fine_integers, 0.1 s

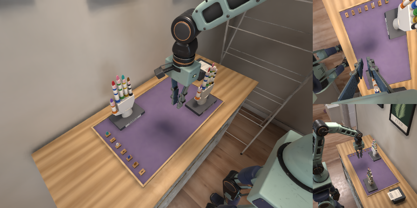R 447 73 215, -1 -1 -100, 100 -3 -1, 15. Base. Camera 219 416 658, 47 -47 -75, -71 -71 0
44735,7255,21505,22494,21912,-144,1500,0,0,0

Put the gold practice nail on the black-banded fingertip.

44745,11817,19222,22415,22018,63,1500,-8,-2,0
